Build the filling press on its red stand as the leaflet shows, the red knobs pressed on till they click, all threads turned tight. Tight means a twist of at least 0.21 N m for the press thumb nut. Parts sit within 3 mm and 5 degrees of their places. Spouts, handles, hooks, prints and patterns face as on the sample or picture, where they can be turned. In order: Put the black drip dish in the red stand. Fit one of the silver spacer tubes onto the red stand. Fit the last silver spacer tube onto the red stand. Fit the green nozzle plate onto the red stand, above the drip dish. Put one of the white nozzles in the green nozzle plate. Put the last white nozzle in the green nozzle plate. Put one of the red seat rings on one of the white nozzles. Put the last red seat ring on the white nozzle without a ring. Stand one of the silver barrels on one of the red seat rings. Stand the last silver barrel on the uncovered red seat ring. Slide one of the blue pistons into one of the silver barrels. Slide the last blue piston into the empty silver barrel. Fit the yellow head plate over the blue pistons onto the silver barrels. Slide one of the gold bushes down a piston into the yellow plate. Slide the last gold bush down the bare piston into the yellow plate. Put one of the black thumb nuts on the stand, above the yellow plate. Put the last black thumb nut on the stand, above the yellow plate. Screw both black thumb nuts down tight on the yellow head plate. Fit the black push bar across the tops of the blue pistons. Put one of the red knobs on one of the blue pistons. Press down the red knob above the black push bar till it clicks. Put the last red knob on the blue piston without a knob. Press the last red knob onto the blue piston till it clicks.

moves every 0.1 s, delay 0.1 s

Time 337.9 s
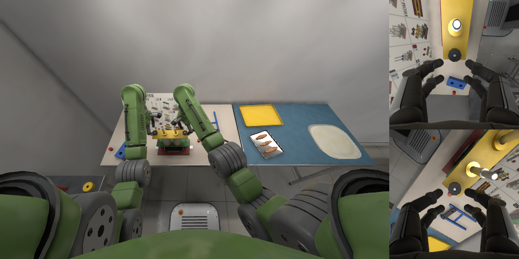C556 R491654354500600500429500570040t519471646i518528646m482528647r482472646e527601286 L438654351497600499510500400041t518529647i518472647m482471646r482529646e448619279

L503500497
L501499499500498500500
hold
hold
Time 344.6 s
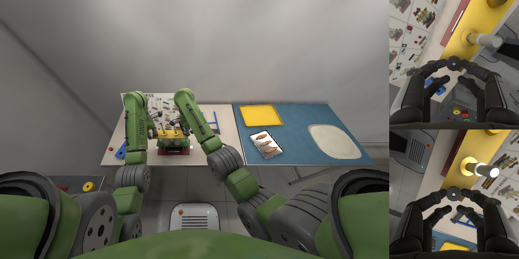C556 R491661353500600500470500595024t519480646i518520646m482510643r482490643e528609286 L440661350500600499530499405023t519519646i518480646m482488644r482512644e449619276

R502499490500559500500t500507498i500489496m500498499r500503499 L501499507501558500500t500490497i500513496m500507498r500493498
R501499490500558500500i500488496m500497499r500503499 L503498507500558500500t500491497i500511496m500503499r500497499
R499499490500558500500 L505499507500559500500t500492498i500510497m500500501r500500501
R497499491500557500500m500499500 L506499506501557500500t500494498i500508498m500498501r500502501
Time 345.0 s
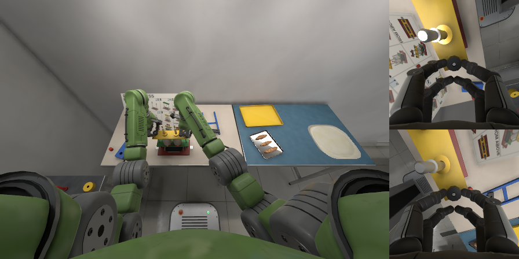C556 R491661349501600500554500584024t519480646i518520646m482507643r482492643e529605282 L440661354500600499446500416023t519519646i518480646m482493643r482507643e448615279

R497499492500547500500i500488496 L506498504501546500500t500495499i500506499m500496502r500504502
R498499494500531500500t500504498i500491497 L505498502501531500500t500496499i500504499m500497501r500503501
R500499497500505500500t500501500i500497499r500500499 L502499499501506500500t500499500i500501500m500499500r500501500
R503499499500481501500t500499500i500501500m500501500r500499500 L499499496500481500500t500500499i500499500m500502499r500498499
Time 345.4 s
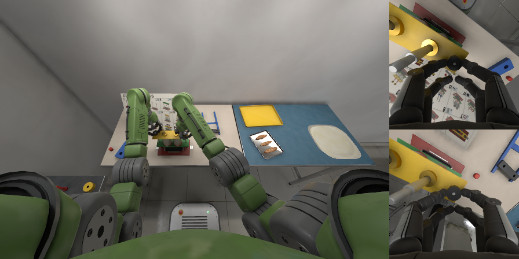C556 R490661348501600500585499553025t519480646i518521646m482507643r482492642e529602281 L441661355500600500415500448024t519520647i518480646m482490644r482510644e449613279

R505499502500460501500t500499500i500501500r500498500 L497499494500459500500t500501499m500501499r500499499e499503500
R506499505500447500500t500498500i500501500m500503500r500498501e500505503 L496499493500447500500t500501500i500498500m500499500r500501500e499504497
R505499507500442500500t500498500i500502500m500503500r500497501 L497499491500442500500t500501500i500498500m500498500r500502500
R503499508500441500500t500495500i500504500m500508501r500492501 L498499490500441500500t500505500i500494499m500492501r500508501
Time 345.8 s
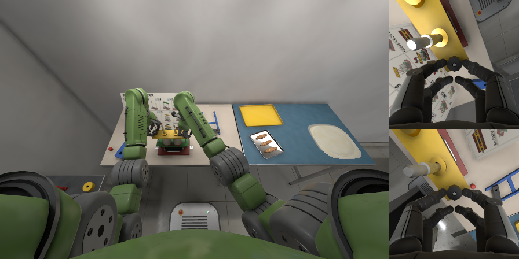C556 R491659350500600500530500595029t519478646i518523647m482509643r482490643e529603283 L439660353500600500470500405028t519522647i518477647m482490644r482510644e448615278

R501500508500441500500t500497500i500503500m500512503r500488502 L500500490500441500500t500504500i500495500m500488502r500512502
R499500508500442500500t499498500i500501500m500512503r500488503 L502500491499442500500t500502500i500497500m500488502r500512502
R498499507500442500500m500510503r500491503 L504500491499442500500i500501500m500491502r500509502
R496499506500444500500t499502501i500497500m500500502r500499502 L506499492500444500500t500497500i500502500m500501501r500499501
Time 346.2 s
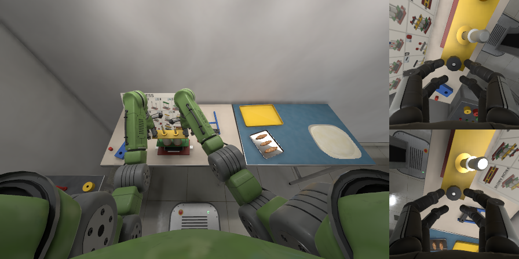C556 R491660354501600500446501584034t518475646i518526647m482522646r482478646e527606287 L440660349500600500555500416036t519525647i518474646m482478646r482522646e448621276

R496499504500454500500t500504500i500495500m500497501r500503501 L506499493500454500500t500495500i500505500m500503501r500497501
R497499501500468500500t500505500i500495500m500495500r500505500 L505499496500469500500t500495500
R500499499500494501500t500505500i500495500e499510502 L502499499500494500500t499495500i500505500m500502500r500498500e500496500
R503500497500519501500t500503499i500496499m500495499r500504499 L498499501500519500500t499499500i500501500
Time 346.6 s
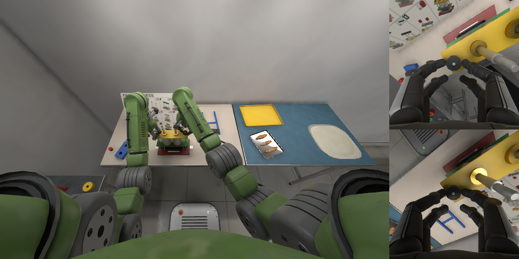C556 R490660355500600500415501552026t518479647i518521647m482519647r482481647e526609288 L441660348500600500585500448027t519520647i518477647m482481647r482519647e449623275

R505500494501540500500t500506498i500492497m500491497r500508497 L496499503500540500500t500497498i500505498m500505498r500495498
R506500492500553500500t500509496i500488495m500487495r500512495 L496499505500553500500t500493497i500510497m500510497r500490497
R505499491500558500500m500490496 L496499506500558500500t500490497i500513496m500513496r500487496
R503499490500558500500t500509498i500487496m500493498r500507498e503495493 L498499507501559500500t500492498m500509497e498494504
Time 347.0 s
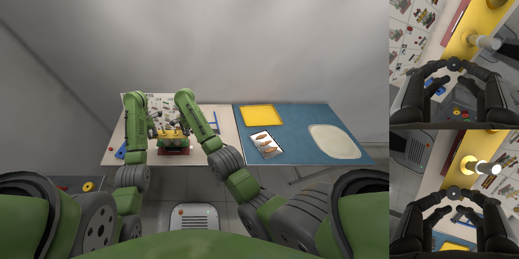C556 R491660353500600500470500595023t518480646i518520646m482507643r482491642e528607285 L439660350501600499530499405023t519519646i518480646m482489644r482511644e448618276

R501499490500559500500t500509498 L500499507501559500500t500491498i500513497m500506498r500493498
R499499490500559500500 L502499508500558500500i500511496m500502499r500498499
R497499490500559500500t501508497i500488496m500499500r500501500 L504499507500558500500t500493498i500509497m500500501r500501500
R496499492500557500500t501505498i500491497m500502501r500498501 L505499506501557500500t500495498i500506498m500497501r500504501
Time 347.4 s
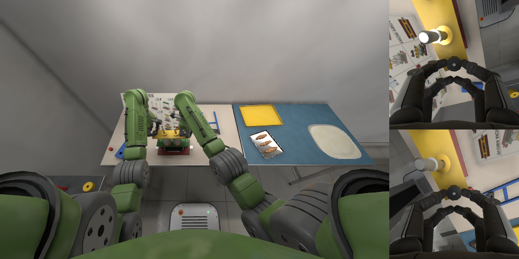C556 R491660349500600500554500584023t518481646i518520646m482506643r482492643e529604282 L440660354501600499446500416023t519519647i518480646m482493643r482507643e448615279

R496499494500546500500t500503499i500493498m500504502r500496502e498495498 L505499505501547500500t500496499i500504499m500495502r500505502
R496499496500533500500t500502499i500495499m500506502r500494502 L505499503501533500500t500497499i500503499m500494502r500505502
R498500497500518500500i500496499m500506502r500494502 L503499501501518500500i500502500r500504502
Rt500501500i500496499m500505501r500495501 Lt499496499
